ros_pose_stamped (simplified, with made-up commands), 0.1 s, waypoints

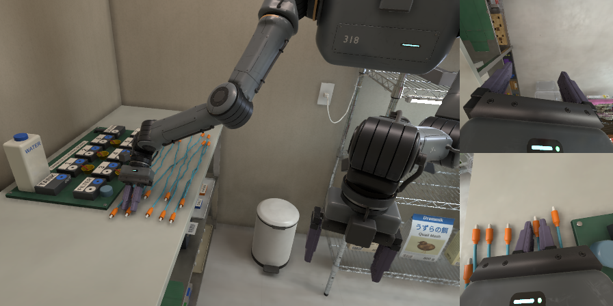R 353 -594 18, 73 16 -67, 21 -98 0, 16. L 534 -31 226, 0 0 -100, 0 100 0, 94. Base. Camera 905 -124 590, -84 -25 -48, -32 95 6
right_pose: {position: {x: 0.3526, y: -0.5943, z: 0.0185}, orientation: {x: -0.909, y: -0.097, z: -0.403, w: 0.043}}
right_gripper: {position: 0.0165}
left_pose: {position: {x: 0.5344, y: -0.0306, z: 0.2257}, orientation: {x: 0.000, y: -1.000, z: 0.000, w: 0.000}}
left_gripper: {position: 0.0940}
base: {forward: 0.0000, left: 0.0000, turn_left: 0.000}

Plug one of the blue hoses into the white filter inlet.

right_pose: {position: {x: 0.3528, y: -0.5943, z: 0.0187}, orientation: {x: -0.908, y: -0.096, z: -0.406, w: 0.037}}
right_gripper: {position: 0.0000}
left_pose: {position: {x: 0.5343, y: -0.0305, z: 0.2250}, orientation: {x: 0.000, y: -1.000, z: 0.000, w: 0.000}}
base: {forward: 0.0001, left: 0.0000, turn_left: 0.000}
